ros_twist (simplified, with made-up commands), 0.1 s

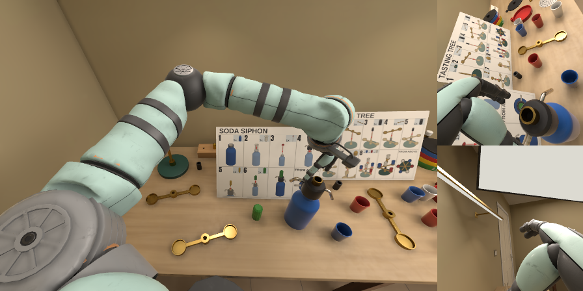R 660 -370 453, 96 0 -29, 18 -78 60, 81, tips 13 -31 89, 18 110 89, 3 110 91. L 493 3 270, -18 8 -98, -89 40 20, 81, tips 12 10 103, 17 -88 105, 3 -89 106. Base. Head 34 38. Camera 99 48 645, 60 44 -66, 56 -83 -4

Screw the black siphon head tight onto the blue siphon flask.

right_twist: {linear: {x: -0.139, y: 0.516, z: -0.588}, angular: {x: 0.51, y: 0.37, z: 1.40}}
right_gripper: {position: 0.081}
right_thumb: {thumb_x: 0.000, thumb_y: 0.000, thumb_z: 0.000}
right_index: {index_x: 0.000, index_y: 0.000, index_z: 0.000}
right_middle: {middle_x: 0.000, middle_y: 0.000, middle_z: 0.000}
left_twist: {linear: {x: 0.000, y: 0.000, z: 0.000}, angular: {x: 0.00, y: 0.00, z: 0.00}}
left_gripper: {position: 0.081}
left_thumb: {thumb_x: 0.000, thumb_y: 0.000, thumb_z: 0.000}
left_index: {index_x: 0.000, index_y: 0.000, index_z: 0.000}
left_middle: {middle_x: 0.000, middle_y: 0.000, middle_z: 0.000}
cmd_vel: {linear: {x: 0.000, y: 0.000}, angular: {z: 0.00}}
head: {pan: 0.00, tilt: 0.00}
